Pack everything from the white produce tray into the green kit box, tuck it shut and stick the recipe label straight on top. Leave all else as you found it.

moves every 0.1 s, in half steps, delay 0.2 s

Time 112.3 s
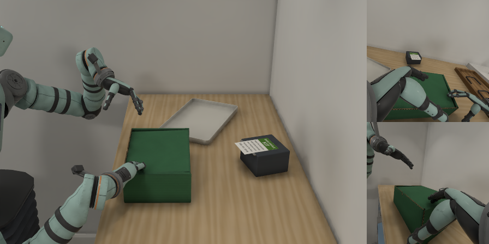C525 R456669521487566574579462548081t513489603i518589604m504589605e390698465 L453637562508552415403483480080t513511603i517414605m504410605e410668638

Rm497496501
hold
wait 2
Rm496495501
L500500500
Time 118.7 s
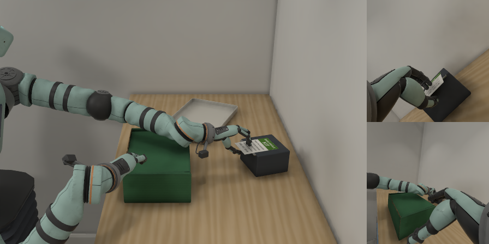C525 R458648494486567573580464548081t513489603i518589604m503590605e398681444 L541671566560578519426563477025t513480604i517441605m504442605e431645587

Lt500496500i500504500m500505500
Li501504500m500505500
Lt500496500i501504500m500501500
Lt500496500i500504500
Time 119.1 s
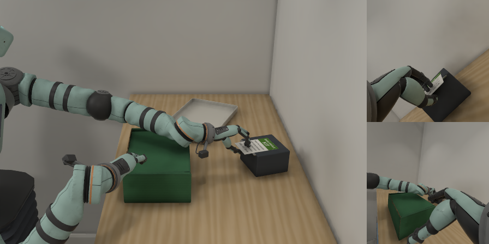C525 R458648494486567573580464548081t513489603i518589604m503590605e398681444 L541671566560578519426563477016t513476604i517446605m504448605e431645587

Lt500495500i500505500
Lt500501500i500505500
Lt500498499i500501499m500502499
Lt501492498i499504498m500504499
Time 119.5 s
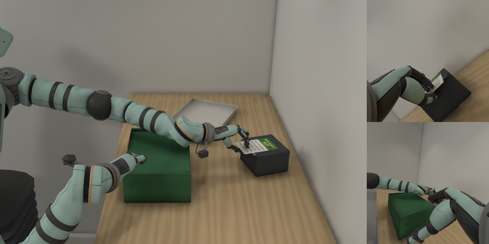C525 R458648494486567573580464548081t513489603i518589604m503590605e398681444 L541671566560578519426563477011t513473605i518451605m504448606e431645587

Li499503498m500503499
L491494502t501493498
L488492501499498498500i500503499
L486486501t500496499i500505499m500504499
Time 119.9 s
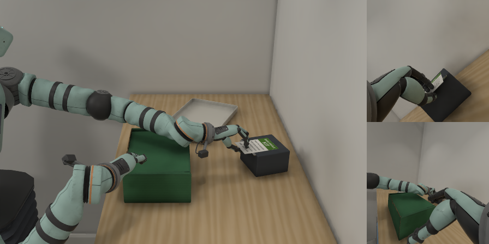C525 R458648494486567573580464548081t513489603i518589604m503590605e398681444 L541671566560577519426563477008t513472604i517452605m504449606e431645587

L480478497i500506498m500505498
L471468494t499497499i500507497
L465458493502500499500t500495499i500507498m500503499
L469452495t500494498i500504499
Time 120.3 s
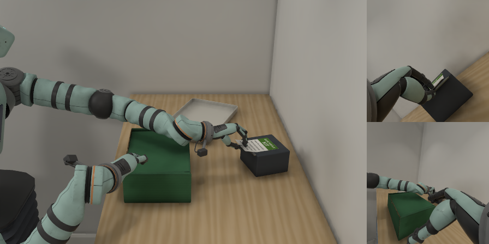C525 R459648494486567572580464549081t513489603i518589604m503590605e398681444 L540669566561577519427564476001t513467603i517454605m504452605e431645591

L471446494t501493497i499504499m500502499e503480520
L461440491500502500500t501492497i499505498m500504499
L440434490500506497500
L416440490501510494500m500503499
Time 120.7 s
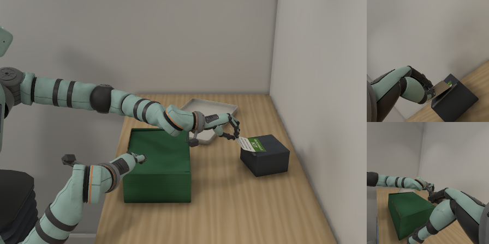C525 R458648494486567573580464548081t513489603i518589604m503590605e398681444 L533659564561577520427564476000t513466603i518457604m504454604e432643599

L396456490501514492500i500506498e487516570
L387470489502516489500e483520565
L386476487502518489500e482524556
L388478486501518492500e482524546
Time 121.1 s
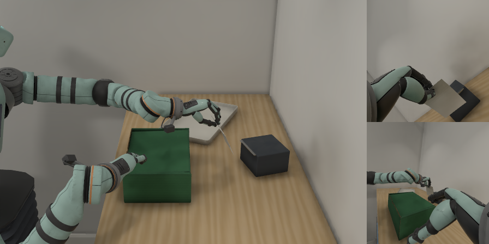C525 R458648494486567573580464548081t513489603i518589604m503590605e398681444 L516647561566574515428568483000t513465603i517457604m503455604e430644613

L389478488501516492500e483522535
L394480489503514490500t500492497e486518525
L408482491501514492500e489516518
L432486493501510494500e493514510
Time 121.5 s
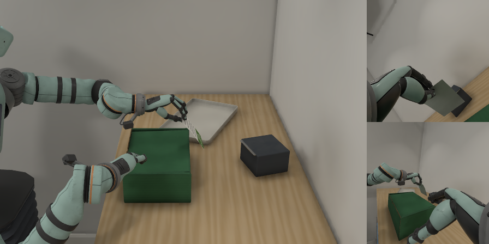C525 R459648494486567573580464548081t513489603i518589604m503590605e398681444 L492642558573568506432573493000t513466603i518457604m503455604e426649624

L456490495500506497500e497508502
L475494496500504497500
L489496498
hold
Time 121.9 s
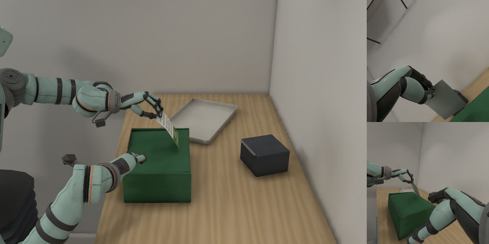C525 R458648494486567572580464549081t513489603i518589604m503590605e398681444 L477640556577564501436577499000t513466603i518457604m503455604e424652627

hold
L497506500496500501500m500503499
L497516500494500502500
L497522500491500502500
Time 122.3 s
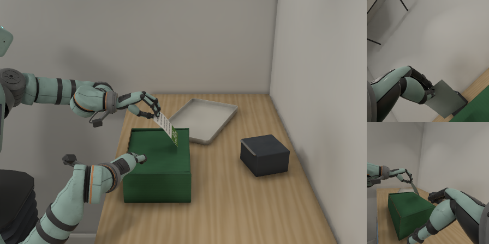C525 R459648494486567572580464548081t513489603i518589604m503590605e398681444 L476639556577564500436577500000t513466603i518457604m503455604e424652627

L497526500491500502500
L490526500493500500500
L481526502e492518506
L476526501497500500500m501504498e491516504
